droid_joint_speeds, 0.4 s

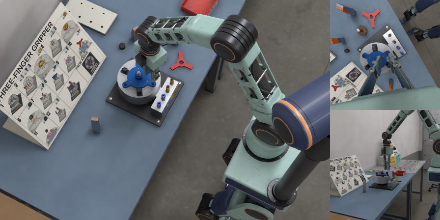R joints 3 25 -5 112 3 43 101, 473 -57 169, 0 0 -100, -93 36 0, 25. Torso joints 411. Base. Camera 49 682 1849, 17 -35 -92, -89 -47 1

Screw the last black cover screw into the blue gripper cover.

[0.24, 0.38, 0.11, -0.59, -0.05, 0.19, -0.69, 0.82, 0.000, 0.000, 0.000, 0.000]
